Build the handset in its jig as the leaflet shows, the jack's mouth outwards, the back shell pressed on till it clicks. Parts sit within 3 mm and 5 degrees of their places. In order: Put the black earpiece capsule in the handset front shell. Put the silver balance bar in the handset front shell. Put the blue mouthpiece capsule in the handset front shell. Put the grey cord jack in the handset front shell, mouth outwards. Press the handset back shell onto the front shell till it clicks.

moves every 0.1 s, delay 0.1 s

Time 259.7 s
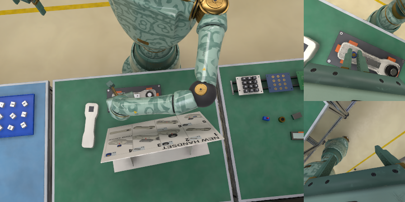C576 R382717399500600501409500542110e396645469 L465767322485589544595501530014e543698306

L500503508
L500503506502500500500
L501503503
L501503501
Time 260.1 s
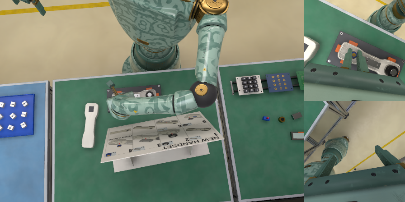C576 R382717399500600501409500542110e396645469 L465767322484589544595502530014e543698306

L501503501501500500500
hold
L500503501
hold
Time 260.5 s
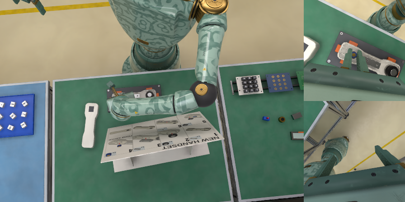C576 R382717400500600501409500542110e396645469 L465767322484588545595502531014e543699306

hold
L500500500500500500514
hold
hold
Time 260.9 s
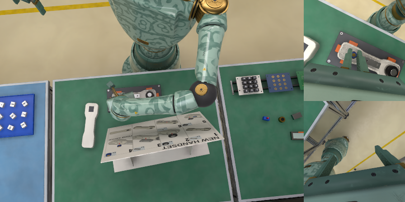C576 R382717399500600501409500542110e396645469 L465767322484588545595501531026e543699306

hold
L500496501
L500491501
L501485500499499499500
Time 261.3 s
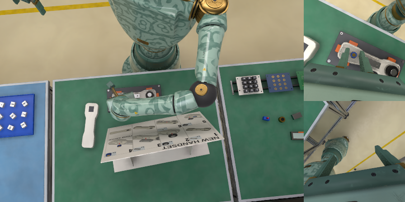C576 R382717399500600501409500542110e396645469 L465766322484588545595501531028e543699306

L503478500499497498500
L511479500498494498508
L525488500497492497500
L541497500496490496500
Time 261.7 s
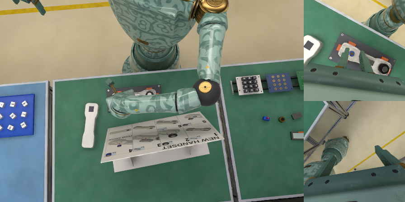C576 R381717399500600501409500542110e396645469 L467759322484589542594500535036e546692306

L552503500496487495500
L559507501495484495500
L562508501494482495500
L562507500494482495500
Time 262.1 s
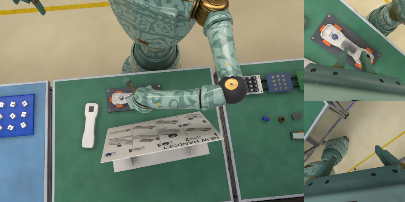C576 R382717399500600501409500542110e396645469 L488759322482593533585498553036e567687307

L562507500495482495500
L558507500496484496500
L553507500496487497500
L542506501497491498500
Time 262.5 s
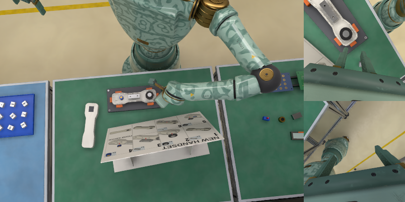C576 R382717399500600501409500542110e396645469 L514763321480596520568499573036e593687316

L527504501499495499500
L515502500500498499500
L506501499500499499500
hold
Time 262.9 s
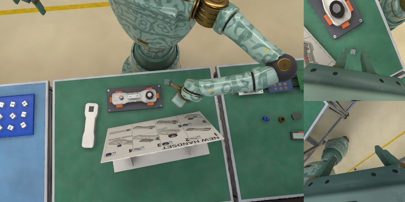C576 R382717399500600501409500542110e396645469 L527764321479596516561500579036e607690326

hold
hold
L500502500
L500505500
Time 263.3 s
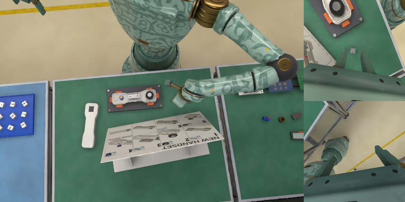C576 R382717399500600501409500542110e396645469 L527765321480597516560500580036e607690326

L500510499
L500515499499499500500
L500515499
L500514500500500500500
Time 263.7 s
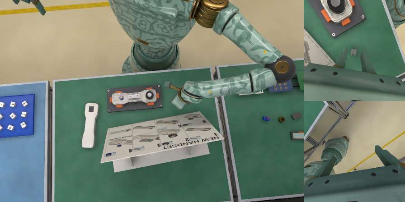C576 R382717399500600501409500542110e396645469 L527770321480597515560500580036e606692325

L500512501
L501510501
L501505500
L500501500
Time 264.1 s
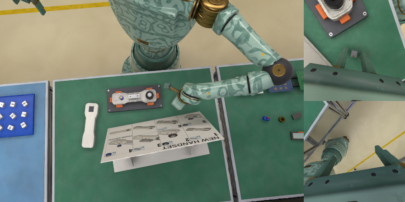C576 R382717399500600501409500542110e396645469 L527775321480597516560500580036e604694323

hold
hold
L500500500500500500464
hold
hold
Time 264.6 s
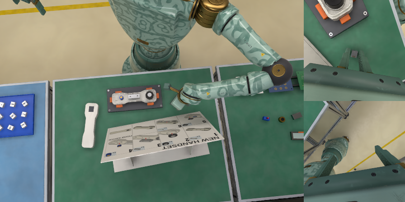C576 R382717399500600501409500542110e396645469 L527775320480597515560500580015e604694323

hold
L500498500
L500493500
L500486500
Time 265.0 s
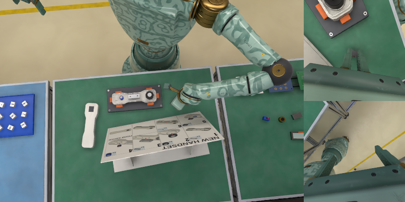C576 R382717399500600501409500542110e396645469 L527774320480597516560500580015e604694323

L500477500499504500500
L500471500498509499500
L495475500496516499500
L487482500495522498500
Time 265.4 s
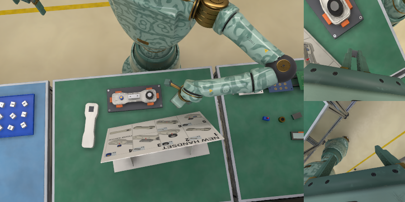C576 R382717399500600501409500542110e396645469 L527764320481597515567502574015e606691325

L475488499495528498500
L464494498495533498500
L457498499495538498500
L454499499495542498500
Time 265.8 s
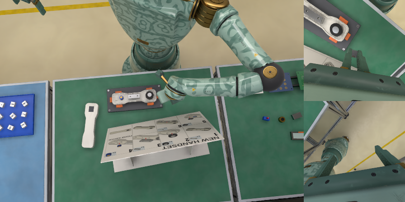C576 R382717399500600501409500542110e396645469 L515760320491599513593503537015e592685316

L453499499496546497500
L454499499497548496500
L454499499499549496500
L453499498501549496500
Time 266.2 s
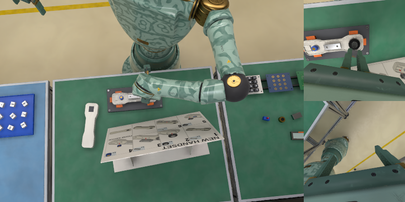C576 R382717399500600501409500542110e396645469 L495760320505599509595498469015e564684307

L452499498502548495500
L451499499503547495500
L449500499505543495500
L452501499505536495500
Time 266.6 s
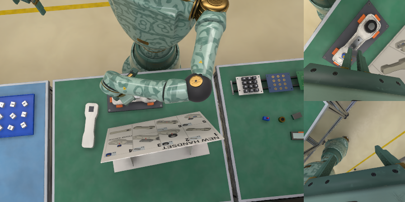C576 R382717399500600501409500542110e396645469 L473759320518598505550495414015e537688308

L465503499504528496500
L480505499503521497500
L492508498502513499500
L499511498501507500500
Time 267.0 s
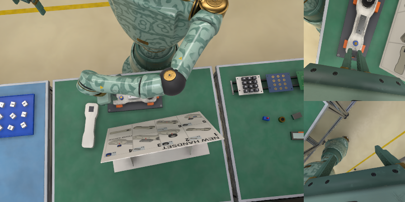C576 R381717399500600501409500542110e396645469 L460761320526596503513500401015e517693315

L501507499
hold
hold
hold
hold
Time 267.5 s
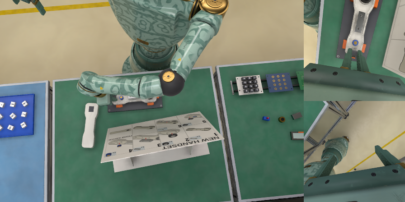C576 R382717399500600501409500542110e396645469 L460763320526597503510500400015e517696315

L501500500
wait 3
L501504501
L501507502
L501507502
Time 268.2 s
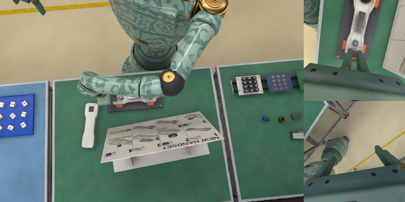C576 R382717399500600501409500542110e396645469 L460765320526597503510500400015e517697315

L500506501
L500506500
L500505500
L501503501
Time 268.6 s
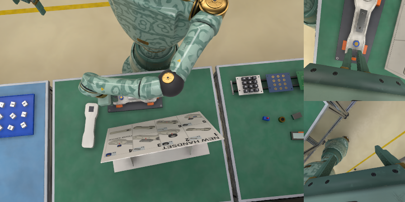C576 R381717399500600501409500542110e396645469 L460767320526597503510500400015e517699315

hold
hold
hold
L500500500500500500514
L500500500500500500513
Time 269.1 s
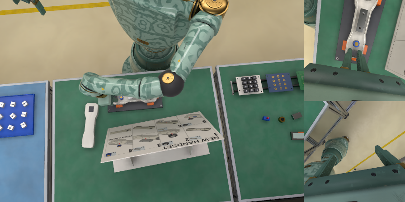C576 R382717399500600501409500542110e396645469 L460768320526597502510500400015e517699315

hold
hold
L501498501
L501492501
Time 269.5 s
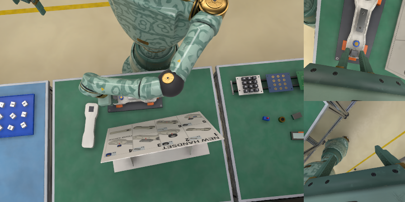C576 R382717399500600501409500542110e396645469 L460768320526597502510500400028e517699315

L500485500500501500500
L499480499500508501500
L498478497499516502500
L493483492498526503500
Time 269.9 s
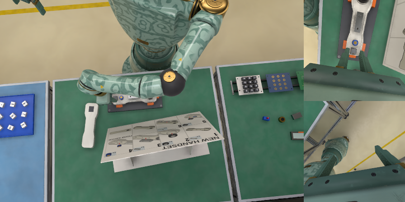C576 R381717399500600501409500542110e396645469 L460761320525597500501500400028e517695315

L487489485497534503540
L482494481496535502500
L479498479495533501500
L478500477494535500500
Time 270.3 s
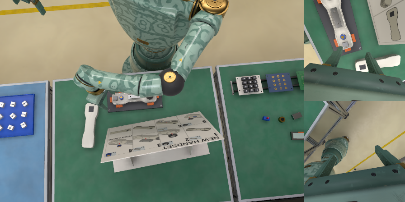C576 R382717399500600501409500542110e396645469 L454757314518597485456494411068e516696315

L478500477493539498500
L476499474491543495500
L473499472489546493500
L472500472488543491500
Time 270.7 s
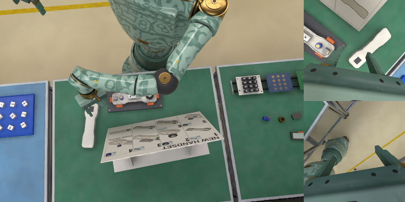C576 R382717399500600501409500542110e396645469 L443757303508594467412491453068e512703318

L474500474488537490500
L480499479491527492500
L487499486494517496500
L493500492496508499500
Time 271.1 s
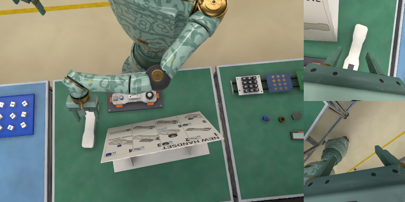C576 R381717399500600501409500542110e396645469 L433757293500588452400500500068e506707322

hold
hold
L500499501500500500500
hold
hold
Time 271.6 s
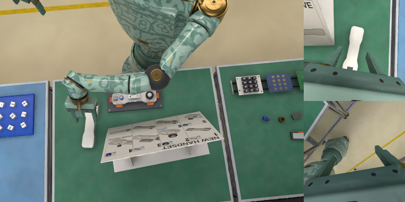C576 R381717399500600501409500542110e396645469 L432757292498587450400501505068e506707323

L500505498
L500511496
L500520496
L500526496
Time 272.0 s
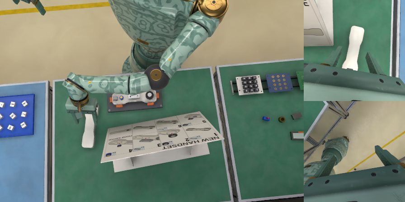C576 R382717399500600501409500542110e396645469 L432760290498587450400501504068e505708324

L500527497
L500524500
L500518501
L501511501
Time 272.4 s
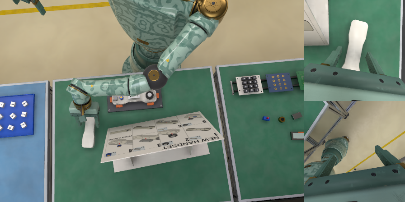C576 R381717399500600501409500542110e396645469 L432771290498587450400501504068e504714326

L501505500
hold
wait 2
L500499501500500500460
L500500500500500500460
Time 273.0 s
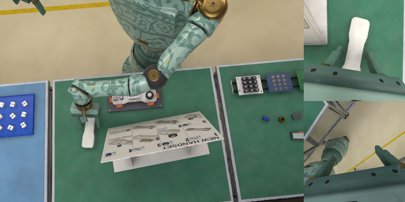C576 R381717399500600501409500542110e396645469 L432773290498587450400500504068e504716326

L500500500500500501460
hold
hold
hold
L500499501500500500460
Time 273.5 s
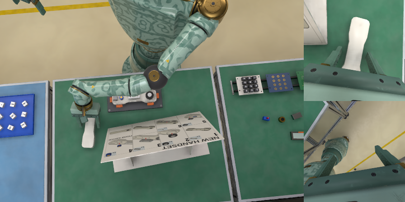C576 R382717399500600501409500542110e396645469 L432773289497587450400500504056e504716326

L500499501500500500490
L500496500500500500490
L501490500500500500490
L501481500500501499500
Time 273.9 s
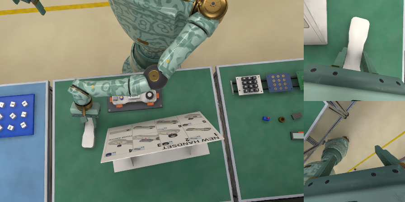C576 R381717399500600501409500542110e396645469 L432773290498587450400500504041e504715326

L500472500501504499500
L504470503504511498500
L513475508506519497500
L526482515507527497500
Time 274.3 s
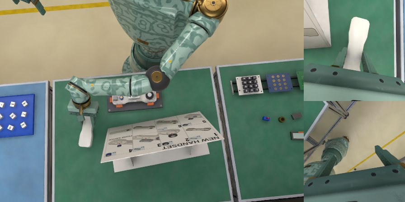C576 R381717399500600501409500542110e396645469 L432763290495588452401501513041e507711322

L540490522507533498500
L549494526506537499500
L552497528505539500500
L552499526503541501500
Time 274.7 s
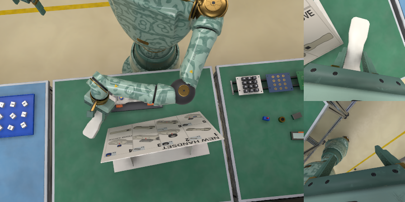C576 R382717399500600501409500542110e396645469 L448757298478591466417501556041e532711310

L553501522501542503500
L550504515499539505500
L544507508498534506500
L534508502498526506500
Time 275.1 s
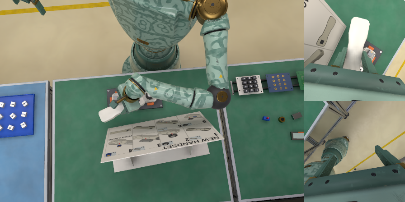C576 R382717399500600500409500542110e396645469 L470757307459590485464499593041e564718309

L523507499498516504500
L512505498499508502500
L505502499
hold
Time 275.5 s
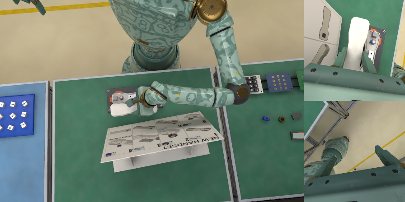C576 R382717399500600501409500542110e396645469 L480760307450587495490500599041e580721314

hold
hold
L499499504
L499500509
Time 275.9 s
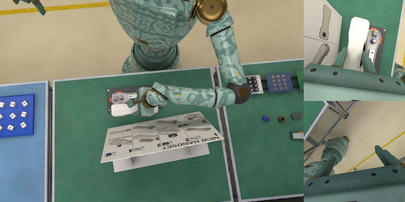C576 R382717399500600501409500542110e396645469 L481760307450587495490500600041e580721314

L498500516
L498500522
L497501527
L497503528
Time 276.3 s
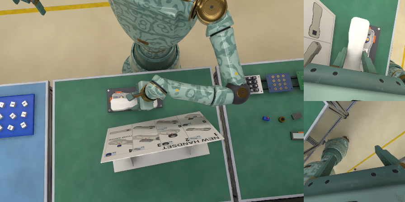C576 R382717399500600501409500542110e396645469 L480760314450587495490500600041e580721314

L498506520
L499509511
L500510505
L501509502
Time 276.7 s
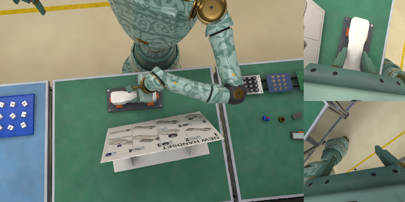C576 R382717399500600501409500542110e396645469 L479764322450587495490500600041e578724314

L500507500
L500507500
hold
hold
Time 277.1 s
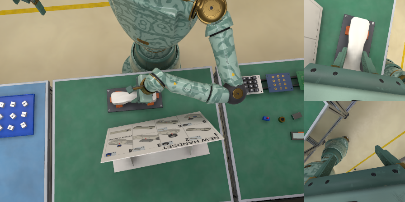C576 R382717399500600501409500542110e396645469 L479766322450586495490500600041e578726315

hold
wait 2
L500501501500499499525
hold
hold
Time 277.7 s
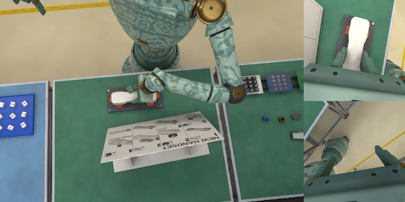C576 R382717399500600501409500542110e396645469 L479767322450586494490500599059e579726315

L500499500
L501497500
L501491500
L500483500
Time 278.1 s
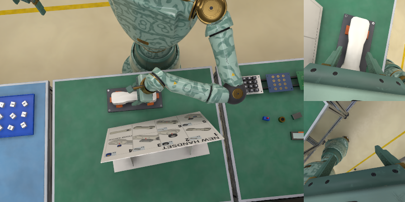C576 R382717399500600501409500542110e396645469 L479766322450587494490500599066e578726315

L499468499
L500455499500501500540
L500449500500501500540
L500450500500500500523
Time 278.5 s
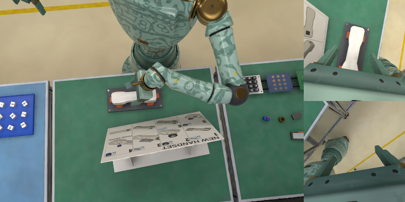C576 R382717399500600501409500542110e396645469 L479751322450586495490500600102e577718312

L499461500
L499476500
L500489500
hold
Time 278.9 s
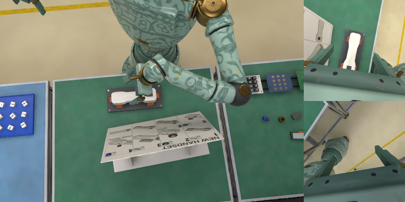C576 R381717399500600501409500542110e396645469 L479737322450586494490501599110e575708309

hold
L500500500
hold
hold
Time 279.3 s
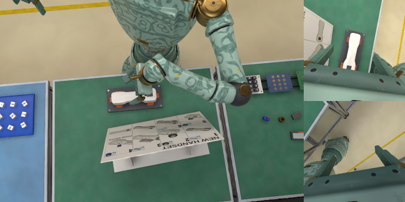C576 R382717399500600501409500542110e396645469 L479736322450586495490500599110e575707309

hold
hold
hold
hold
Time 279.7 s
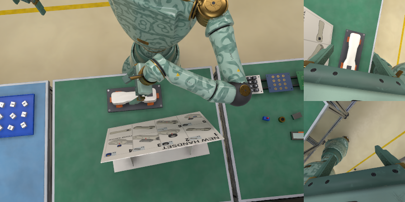C576 R382717399500600501409500542110e396645469 L479736322450586495490500599110e575707309

done
